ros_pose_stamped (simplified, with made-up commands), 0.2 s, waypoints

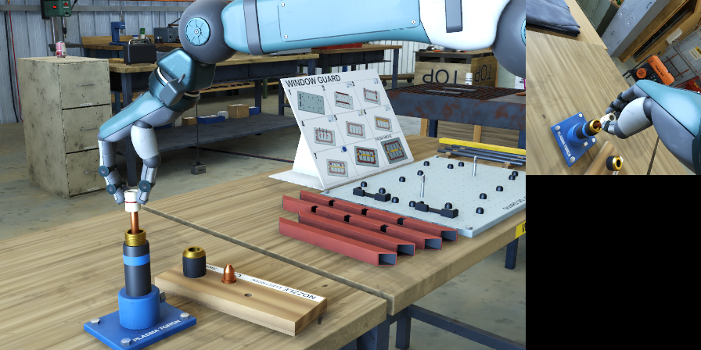R 689 219 196, 0 0 -100, 95 31 0, 13, tips 15 33 124, 21 60 126, 4 60 125. Camera 80 703 420, 61 -75 -25, -78 -63 0
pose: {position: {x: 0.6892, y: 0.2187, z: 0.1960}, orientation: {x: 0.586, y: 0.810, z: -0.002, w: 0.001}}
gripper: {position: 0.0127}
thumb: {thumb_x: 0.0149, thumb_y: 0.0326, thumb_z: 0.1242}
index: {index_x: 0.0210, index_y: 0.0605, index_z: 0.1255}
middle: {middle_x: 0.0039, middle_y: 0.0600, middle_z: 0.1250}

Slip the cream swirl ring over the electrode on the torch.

pose: {position: {x: 0.6889, y: 0.2180, z: 0.1696}, orientation: {x: 0.588, y: 0.809, z: -0.004, w: 0.000}}
gripper: {position: 0.0000}
thumb: {thumb_x: 0.0152, thumb_y: 0.0396, thumb_z: 0.1223}
index: {index_x: 0.0213, index_y: 0.0555, index_z: 0.1234}
middle: {middle_x: 0.0041, middle_y: 0.0590, middle_z: 0.1252}
